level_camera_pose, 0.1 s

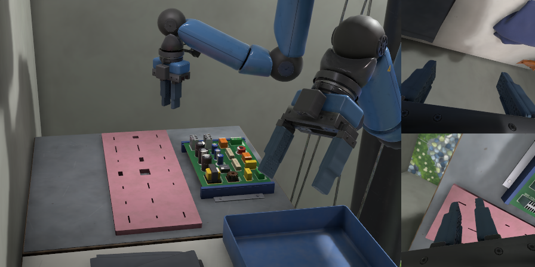R -64 591 1529, 0 100 -1, 79 -1 -61, 24. L 144 385 729, -43 73 -53, 60 -20 -77, 94. Base. Camera 700, 1 41 91, 100 -3 0
R484648632500600499579499439024 L536596432457573447560480423094 B500500500

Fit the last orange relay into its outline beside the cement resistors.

R478648637500600499573500432024
